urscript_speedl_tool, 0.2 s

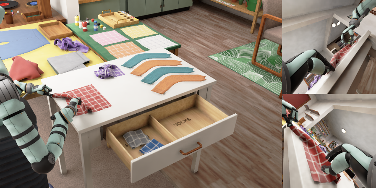R -323 968 1337, 14 76 63, 16 -64 75, 22, tips 13 22 104, 17 56 105, 3 57 105. L -500 991 1475, 76 65 -4, -64 76 4, 0, tips 7 -44 101, 16 -34 102, 5 -38 56. Base. Camera 1853, 1 55 84, 100 -2 0

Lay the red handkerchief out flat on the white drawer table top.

speedl(in_tool([0.001, -0.028, 0.033, 0.00, 0.00, 0.00]), a=5) # right
rq_move(186) # right
set_thumb([0.000, 0.000, 0.000]) # right
set_index([0.000, 0.000, 0.000]) # right
set_middle([0.000, 0.000, 0.000]) # right
speedl(in_tool([0.000, 0.000, 0.000, 0.00, 0.00, 0.00]), a=5) # left
rq_move(255) # left
set_thumb([-0.004, 0.024, 0.010]) # left
set_index([-0.002, -0.024, 0.004]) # left
set_middle([0.000, 0.007, 0.015]) # left
set_base([0.000, 0.000, 0.00])
